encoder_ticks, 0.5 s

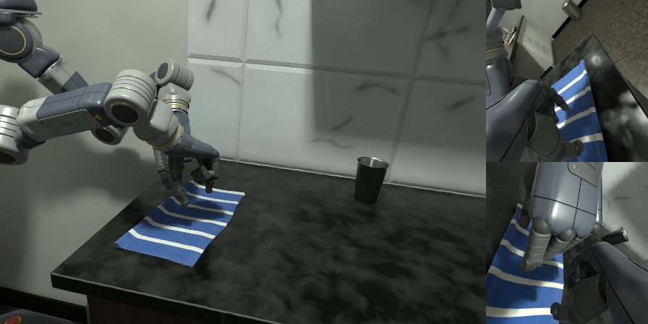R joints -47 60 52 68 -13 -82 -68, 600 60 911, 20 -3 -98, 42 90 6, 34, tips 15 13 124, 15 81 126, 6 43 74, -10 40 66, -22 39 59. L joints 32 46 -42 88 64 -90 -57, 525 114 911, 20 -3 -98, -15 99 -6, 33, tips 15 -13 125, 15 -80 126, 6 -44 75, -10 -40 66, -21 -39 59. Torso joints 543. Camera 795 -523 1219, -17 92 -36, 98 20 7
1514,2734,2638,2824,1902,1110,1270,34,15,13,124,15,81,126,6,43,74,-10,40,66,-22,39,59,2408,2569,1565,3054,2774,1028,1401,33,15,-13,125,15,-80,126,6,-44,75,-10,-40,66,-21,-39,59,543

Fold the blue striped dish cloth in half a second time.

1620,2806,2588,2596,1941,1106,1123,34,15,14,124,15,81,126,6,43,74,-10,40,66,-21,40,58,2351,2620,1545,2961,2835,992,1247,34,15,-14,125,15,-81,126,6,-43,74,-10,-40,66,-21,-40,58,543
